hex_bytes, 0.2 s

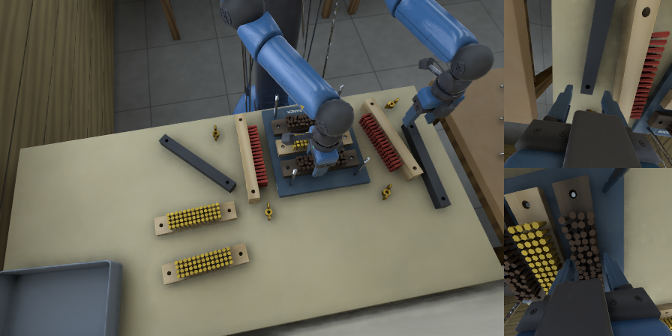R 164 743 328, 1 100 0, 16 0 -99, 56. L 460 722 449, 0 100 0, -99 0 -16, 56. Base. Camera 789, -1 92 39, 100 1 0

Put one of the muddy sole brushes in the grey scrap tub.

7FD7FE87E800800800674800800800800800800675800800800
